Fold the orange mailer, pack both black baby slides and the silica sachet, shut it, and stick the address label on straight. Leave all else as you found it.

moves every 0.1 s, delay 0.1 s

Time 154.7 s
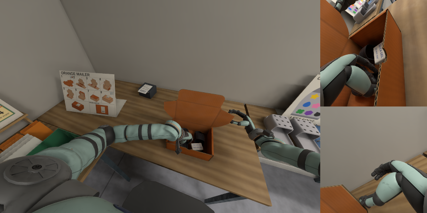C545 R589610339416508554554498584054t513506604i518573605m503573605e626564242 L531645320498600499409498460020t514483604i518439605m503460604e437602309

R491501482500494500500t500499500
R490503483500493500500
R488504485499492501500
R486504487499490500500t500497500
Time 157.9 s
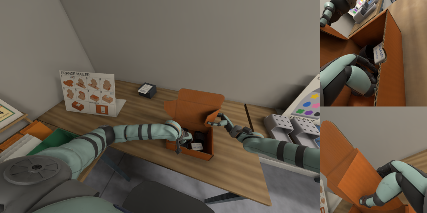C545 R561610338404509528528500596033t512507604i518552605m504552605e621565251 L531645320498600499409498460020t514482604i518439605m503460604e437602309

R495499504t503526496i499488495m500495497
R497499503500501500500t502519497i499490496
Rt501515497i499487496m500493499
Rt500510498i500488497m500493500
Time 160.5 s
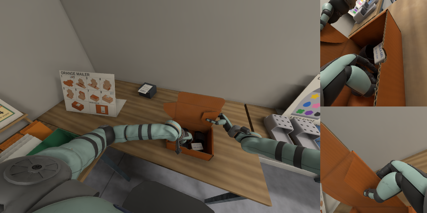C545 R560610338405509530530500595007t512522604i517540605m503542605e621566251 L531645319498600499409498460020t514482604i518439605m503460604e437602309

R505500495t500498500i500501500m500501499
R506500495t501497500i500507500m500506499
R513499492t501493500i500517500m500516499
R521499488t501488500i500523498m500522498
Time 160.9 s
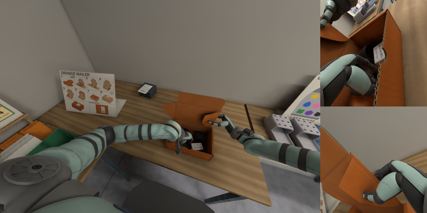C545 R563610336405509530530500595018t512517604i518547606m503548605e622565249 L531645319498600499409498460020t514482604i518438605m503460604e437602309

R525499486t501487499i499525496m500521498
R526499487t500494500i500511499m500509500
R527499487t500502500i500501501m500501501
R526499488t500506500m500497501
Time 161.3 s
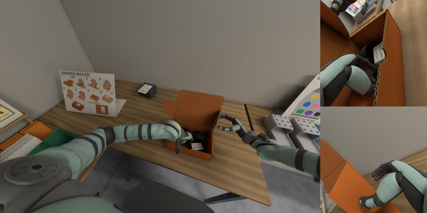C545 R574610330405509530531500595051t513506604i517570603m503569604e625562244 L531645320498600499409498460020t514482604i518438605m503460604e437602309

R516499492t500506500i500496501
R505499498m500499501
Rt500503501
hold
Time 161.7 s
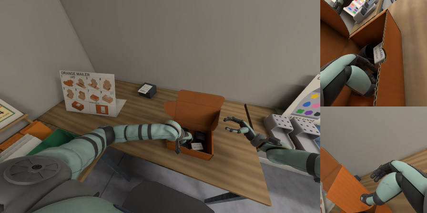C545 R580610327405509530530500595042t513512604i517565605m503566605e627560240 L531645320498600499409498460020t514482604i518438605m503460604e437602309

Rt500501500
R499499500 Le499491507
Le499479517
Le501474520
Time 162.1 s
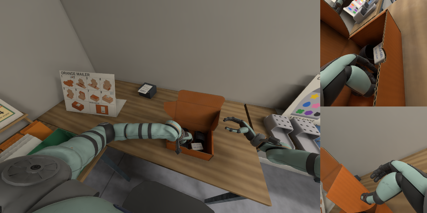C545 R580610327405509530530500595040t513513604i517565605m503566606e627560241 L531645320498600499409498460020t513482604i518439605m503460604e437600311

Le503474519
hold
Le500497502
hold
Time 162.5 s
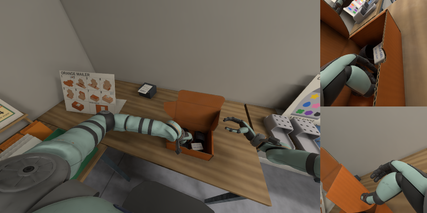C545 R580610327405509530530500595040t513513604i517565605m503566606e627560240 L531645319498600499409498460020t513482604i518439605m503460604e438589319

hold
R498498491502499493500t500503500i500498500m500497499 L498488499i500504500
R496498482504497485500t500505500i500495500m500494499 L498470498t500496500i500501500m500492502
R495497478505497483500m500495500 L498458496t499511502i500491501m500480503
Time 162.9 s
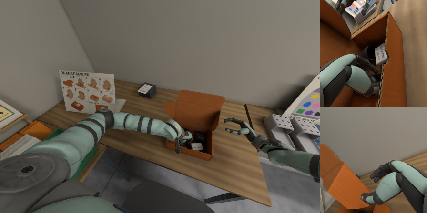C546 R579610324406516530529496596038t513514604i517564605m503564605e627559238 L531641319498600499409498459012t513475603i518442605m503460604e437587319

R494497476505496483500t500504500i501496500m500496500 L495456496500499498500t499518501i500486500m500473501
R493497476505496483500t500504500i501496500m500496500 L488459499498499494500t500516500i500488500
R493497478505496482500i500496500m500495500 L480464505497499490500m500484499
R492498481504495482500t500504500i500496500m500495500 L473475509497499487500
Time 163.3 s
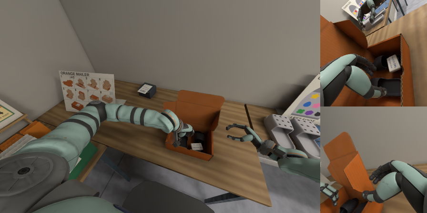C545 R577611314412538527522482596027t513519604i518559605m503559605e630554229 L527623319505600498409504458047t513491605i518428605m503434606e432579323

R491499484503495483500t500504500i500496500m500495500e502489490 L469484512496499484500t500502500
R489500487503495484500t500504500i500496500m500495500e501492494 L468490512496498483500
R486501490502494483500t500504500i500496500m500495500 L467492512496498482500
R485502494501494483500t500504500i500496500m500495500 L468493512495498482500
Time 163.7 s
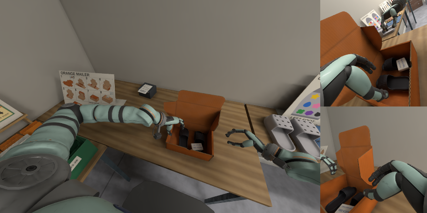C545 R574612308423559523508473596017t513523604i518554605m503552605e632550224 L515616323529596493413522455054t513494604i518427605m503427606e412576316

R484503498501494483500t500504500i500496500m500495500 L469494513495498483500
R482504500500493483500t500504500i500496500m500495500 L471495514495497483500
R480504501499492484500t499504500i500496500m500495500 L474495514494496484500
R480505502499493484500t499504500i500496500m500495500 L478495514492495485500
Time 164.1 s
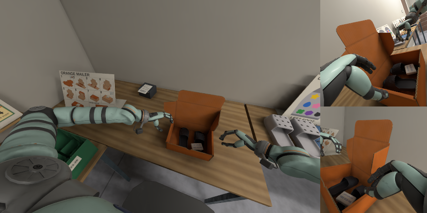C545 R567614307439578516491473596007t513528604i518549605m503546605e632554223 L503614329552584487423540450055t513494604i518427605m503427606e395570307

R482505503500494483500t500505500i500496500m500496500 L481495516491493486500
R483505503500494483500t500505500i500495500 L484495517490492487500
R481505503499493483500t500505500i500495500 L487496516489492488500
R479505504499493483500t500502500i500498500 L489497515489492489500
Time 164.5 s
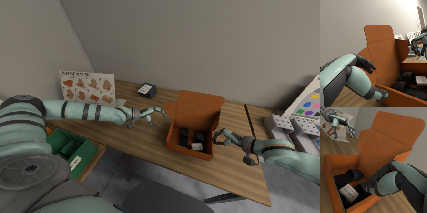C545 R560618309460591510475478594000t513533605i518544605m503542605e630564227 L496611337570569483439546436055t513494604i518427605m503427606e392557307

R477506505499493483500t501510496i499493497m501496498 L490497515489492489500
R472508507499493484500t503523489i498485493m501492496 L491496514488492489500
R468511510498492484500t504526486i498483491m501491495 L492497514488492490500
R462515514497493486500t502517492i499488494m500495497 L493497515488492490500
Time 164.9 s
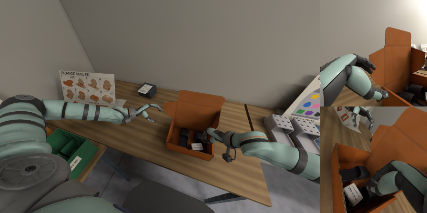C545 R549622312483598505460489591000t512538603i518542605m504540604e625569241 L492610344583553481455542421055t513494604i518427605m503427606e392557307

R459518518497494488500t501506497i499495498m499499499 L494497515488491490500
R466524515497495491500t501499500i501499500m499501501 L496498516488491490500
R475529510498496494500t501499500i503498500 L497499517488492490500
R487530504 L500499518488492491500
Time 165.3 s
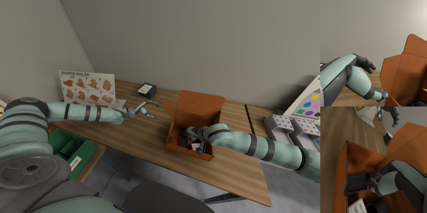C546 R534632318499600499451501587000t512537603i518544606m503541605e611575260 L490608351592535483472531409055t513494604i518427605m503427606e393560307

R497528500t500500499i500498499 L503499519488492491500
R502521498 L507500522488492491500
R502513498 L512502525488492491500
R501510499500500500500 L515503529487492491500
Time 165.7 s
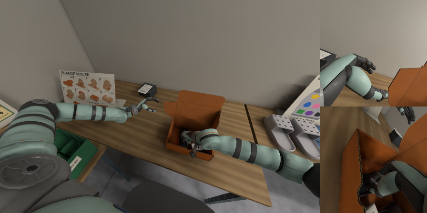C545 R532643319501600498450502587000t512536603i518543605m503541605e605583262 L492609362598519489486516402055t513494604i518427605m503427606e396564309

R500509499e497502501 L516504529487493492500
R501509499t500502500m500501500 L510503517492496495500
L504500506498498499500
R502507498t501509497i500497499m500499499
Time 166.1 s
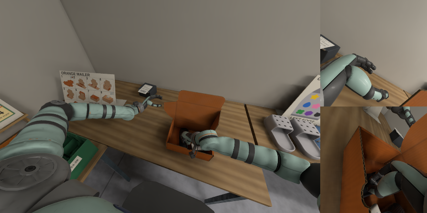C545 R532645320500600499450501587000t512535603i518541604m503539604e604584262 L497610372600508494494502400055t513494604i518427605m503427606e404570314

Rt501510497i499495498
Rt502511496
Rt502512496i499494498m500498499
Rt503512495i499493497m501497498 L502499499
Rt503514495i499492496 L503499499
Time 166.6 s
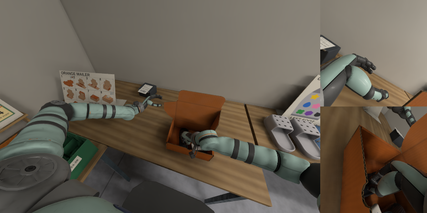C545 R532645320500600499450501587000t511537603i518541605m503540604e604584262 L497610372600508495495502400055t513494604i518427605m503427606e404570314

Rt503514495i499492496
Rt503515494i499491496m500496498
Rt503516493i498490495
Rt503516493m500495497
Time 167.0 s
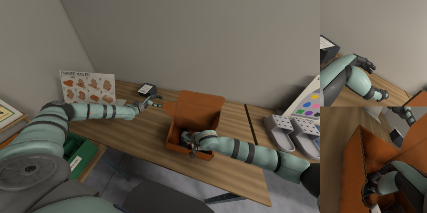C545 R532645320501600499450501587000t512539603i519540604m504540604e604584262 L498610372600508495495502400055t513494604i518427605m503427606e404570314

Rt503516492 L506498497
Rt504516492i497489495m501495497 L516498492
Rt504517491i498489494m501494497 L520499488
Rt504518491i497488494 L514499485
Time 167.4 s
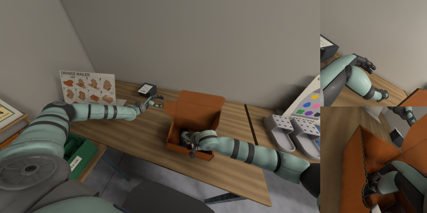C545 R532645320501600499450501587000t511540602i519539604m503540604e605584262 L501610370600508495495502400055t513494604i518427605m503427606e406572314

Rt504519490m500493496 L506499482
Ri498488493 L500499480500502500500
Rt504520489i498487493 L497502479499505500500e494495498
Rt505521488m501493496 L498503479499507500500
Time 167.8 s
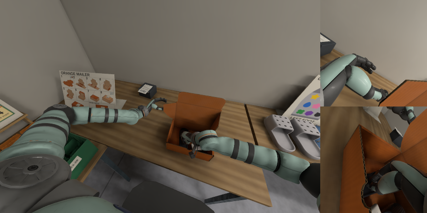C545 R532645320501600499450501587000t511541602i518538604m503540604e604584262 L504611363599509494494502400053t513493604i518427605m503427606e404574312

Ri498486492 L501503479500508500500
Rt506522487m502492496 L502504480500508500500t499503500
Rt506523486i499485491 L505505481499510501500t499504500
L509504482499512501500t499505500
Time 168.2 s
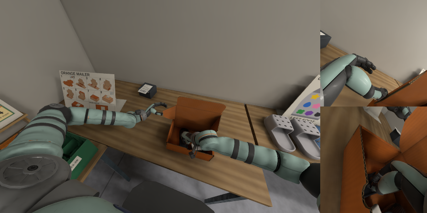C545 R532645320501600499450501587000t511541602i517538603m502540603e604584262 L504613354598508483483501401051t513491605i518427605m503427606e402572312

Rt506524485i498485491m501491496 L513502484499513500500t499506500
Rt506525484i498484490m501491495 L517500487499514500500t499506500
Rm501490495 L520497490499512501500t499506500
Rt506526482i498483489 L520495494500508501500t499505499
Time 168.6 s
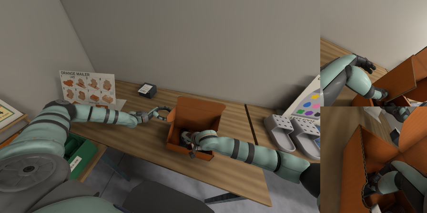C545 R532645320501600499450501587000t511542602i518537603m504540604e605584262 L509614347593508464464499407053t513493605i518427605m503427606e407570316

Rt506527482m501490494 L521493498500504500500t499504499
Ri498483489 L521493501
L516494502
L508496501t500499500
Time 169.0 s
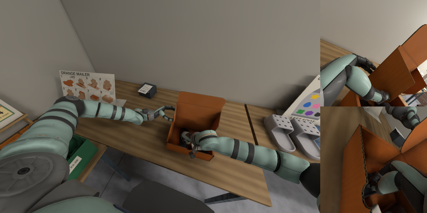C545 R532645320501600499450501587000t511542601i517537603m503539603e604584262 L517612346590508457457499410058t512498604i518427605m503427606e414569320

hold
Lt500497501
Lt500497501
L503499500t501493501i500505500m500505500
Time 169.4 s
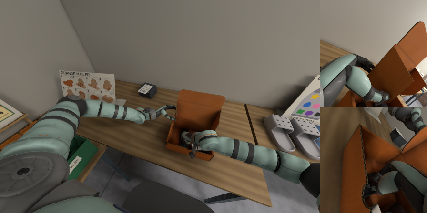C545 R532645320501600499450501587000t511542601i517537603m503539603e604584262 L519612346590508457457499410058t512498604i518427605m503427606e415569320

L505499500500498501500t501495500
L506498500i500505500m500505500
L507498500501498500500t500496500i500505500m500505500
L507498500501497500500t500495500i500505500m501500500
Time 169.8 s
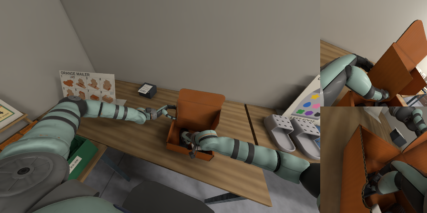C545 R532645320501600499450501587000t511542601i517537603m503539603e604584262 L520612347590509458458498409051t513495604i518431605m503431606e415570320

L507498500500497500500i500499500m500499500
L507498500500498500500t500495500i500498500
L507498500500498500500t500494500
L507498501500497500500t500493500i500506500m500503499
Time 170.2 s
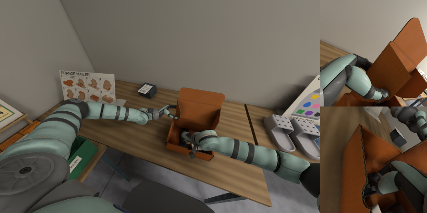C545 R532645320501600499450501587000t511542601i517537603m503539603e604584262 L523611347592509461461499408048t513493604i518433605m503432606e416572320

L507498501501497500500
L507499500501498500500t500493499i500506499m500504499
L507498500500498500500t500493500i500505500m500504500
L507498500500497500500t500493499
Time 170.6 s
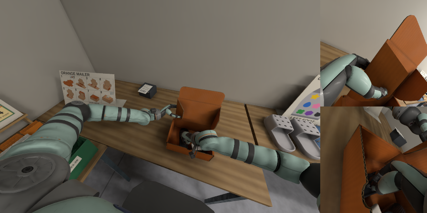C545 R532645320501600499450501587000t511542601i517537603m503539603e604584262 L525611348593509465465499406041t513489604i518437605m503435605e416576319

L506498500500497499500t500493500i500504500m500503500
L506498500500498499500t501493499i500505499m500503500
L507498501500498500500m500503500
L506498500501498500500t501494499i500504499m500503500
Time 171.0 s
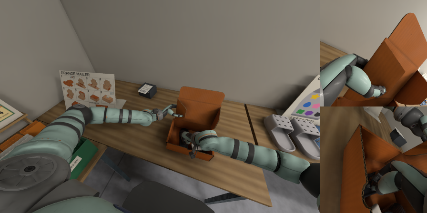C545 R532645320501600499450501587000t511542601i517537603m503539603e604584262 L528611348594508468468499405032t512485604i518441605m503439605e417579318

Li500503500m500503500
Lt501495500i500503500m500503500
Lt502494500i500504500m500503500
Lt502492499i500506499m500503499
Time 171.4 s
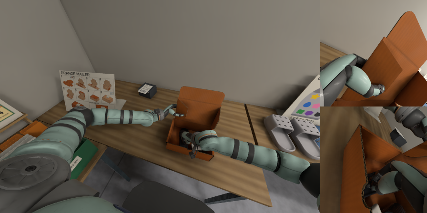C545 R532645320501600499450501587000t511542601i517537603m503539603e604584262 L529611349595508470470500405026t512481604i518443605m503442605e418581317

Lt502491498i500507498m500504499
Lt501490498i500507498m500504499
Lt501491498i500507499
Lt501491498i499507499m500503500
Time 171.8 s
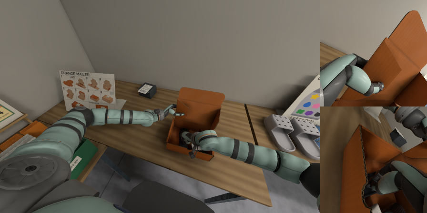C545 R532645320501600499450501587000t511542601i517537603m503539603e604584262 L529611349595508470470500405016t513476603i518448604m503447604e418581317

Lt501491498i499508498m500503500
Lt501491498i499508498m500504500
Lt500490497i500508497m500504499
Lt500490497i500509497m500504499
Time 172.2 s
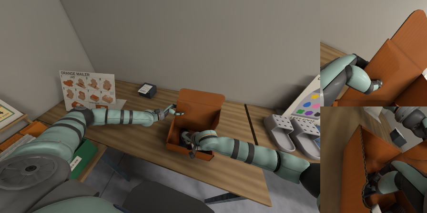C545 R532645320501600499450501587000t511542601i517537603m503539603e604584262 L529611349595508470470500405006t514470603i517452604m503451604e418581317

Lt501488496i500510496m500504499
Lt501487495i499511496m500505498
Lt501485495i499512496
Lt501484494m501505498
Lt502482493i500514494m501506498
Lt502481492i500515493m501507497
hold
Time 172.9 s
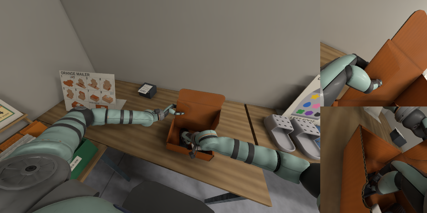C545 R532645320501600499450501587000t511542601i517537603m503539603e604584262 L529611349595508470470500405004t513470603i518454605m504453604e418581317

Lt501478491i496515493m500508497
L501497499500500500500t501476489
Lt501482493i495512495m500505498
L498499499t501496499i502505499m500502499e500496502
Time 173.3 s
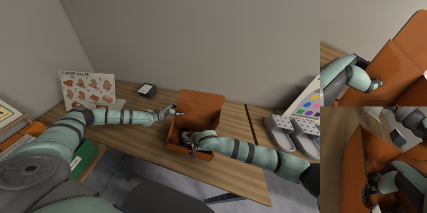C545 R532645320501600499450501587000t511542601i517537603m503539603e604584262 L529610349595508470470500405003t513470603i518454604m504454604e417581317

L496499499t502502500i505501499m501500499
L495499499t501502500i503500499m501499499
L494499498t501502499i502498499m500498499
L494498498t500502500i502498500m500498500
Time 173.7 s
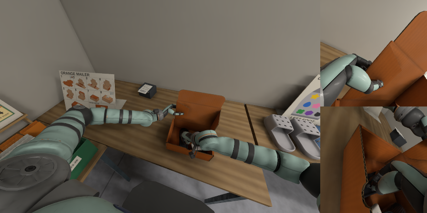C545 R531645320500600499450501587000t511542601i517537603m503539603e604584262 L527611348595508470470500405008t514474604i523454605m504453604e416580317

L492498499t500505500i501492500m500493500
L484499500t499511500i498485500m500486500
L476499501t499514500i495480499m499483500
L472498503t498513500i494487500
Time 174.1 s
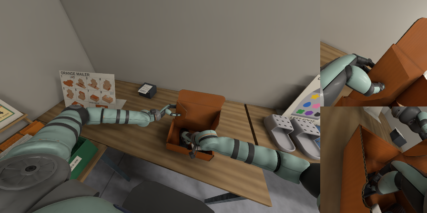C545 R531645320501600499450501587000t511542601i517537603m503539603e604584262 L523611348595509470470500405023t514481604i524445605m504444604e413578316

L471498504t499505500i496496500m500495500
L470499504t500498500i498502501m500500501
L473499503m500502501
L484499502
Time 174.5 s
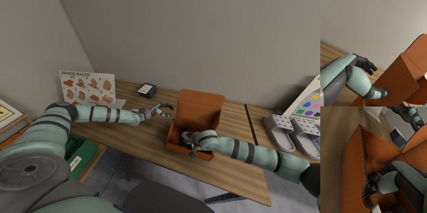C545 R532645320501600499450501587000t511542601i517537603m503539603e604584262 L510611350595508470470500405044t513490604i518433605m504433605e405571315

Lt500498500
L501499499
hold
hold
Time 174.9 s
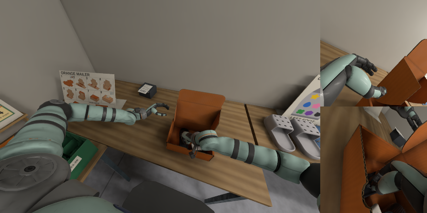C545 R532645320501600499450501587000t511542601i517537603m503539603e604584262 L505611351595508470470500405040t513487604i518435605m503435605e403569314

R501501498 L500498498501500501500i499501500m500501500
R501485497t506521486i498488492m501494496 L498498494507502503500t500494500i499506500m500507500
R501466495t503501498i500504500m500508501 L495497488513503506500t500489500i500512500m500512500
R500455495t501477503i501518502m500521502 L494496485515504507500t500489500i500512500m500512500
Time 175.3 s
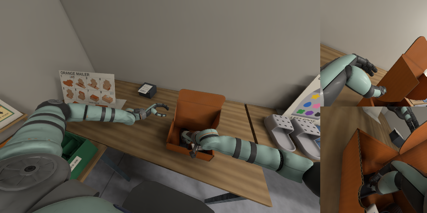C546 R532641319501600498450502587000t511543601i518538603m503541604e605582262 L504611349594514469468506405033t513484604i517438606m503438606e402568313

R501454494501500501500t501471504i501526502m500520502 L494496484515504507500t500490500i500506500m500506500
R508455492503502505500t502472504i500522502m500515501 L494496484516504507500t500497500i500505499m500504499
R516458491506503509500i499513501m501509500 L495496484516505507500t500498500i500503500m500502500
R523465490508504512500i499505500 L495497485515505507500t500501500i500501500m500501500
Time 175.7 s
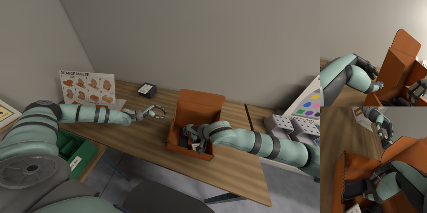C546 R534621317496600503452496588032t512517605i518562605m503561605e611572261 L501610343590532469461524411014t513475604i518448605m503448605e398566310

R527471489509505514500 L496498485515504507500t500493498i500505499m500503499
R528474489510506515500 L497499487515505505500t500499500i500501500m500501500
R527474490511506516500 L498500489515507504500t500495499i500504499m500502499
R526475491510506515500 L500501491515508503500t501489497i499507498m500504499
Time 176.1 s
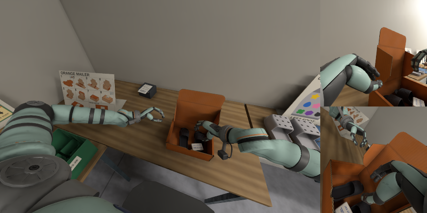C545 R544608313476595518462473589039t513513604i518565605m504565605e623569244 L499611337584547472452540422009t513472604i518451605m503450605e394564307

R526476493509507515500 L502503492515509502500t500501500i500499500m501500500
R524476496507509515500 L503505494515510501500t499504502i500496501m500498501
R521476499504511515500 L503505496514510501500t499506502
R518477503502512514500 L503506495514510501500
